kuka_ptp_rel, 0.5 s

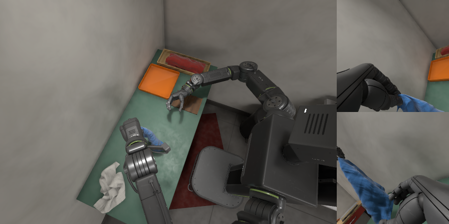R joints 40 59 -51 105 147 -30 3, 484 -124 999, -25 96 -10, 97 25 2, 37, tips 13 14 105, 17 64 105, 3 64 105, -10 65 102, -23 66 92. L joints 125 46 -105 94 113 -42 4, 562 83 1203, 24 -24 -94, -66 67 -34, 0, tips 14 -33 106, 17 -43 106, 7 -41 106, -11 -38 102, -23 -40 92. Torso joints 676. Base. Camera 383 213 1783, 15 -36 -92, -93 -36 -1

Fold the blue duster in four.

R: PTP_REL {A1 -1.86, A2 -0.41, A3 1.61, A4 0.67, A5 0.11, A6 1.27, A7 0.68}
L: PTP_REL {A1 0.13, A2 -0.22, A3 0.08, A4 -0.26, A5 0.03, A6 -0.10, A7 0.13}
L: GRIP(0.3)
